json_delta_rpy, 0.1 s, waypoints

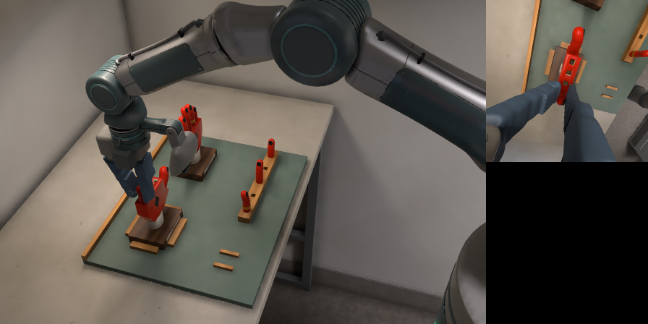R 739 21 147, -5 -2 -100, -99 -14 5, 12. Camera 213 618 902, 35 -66 -66, -90 -44 -3

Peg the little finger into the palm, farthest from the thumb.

{"arm": {"position": {"x": -0.1, "y": 0.4, "z": -0.5}, "grip": 0.32}}
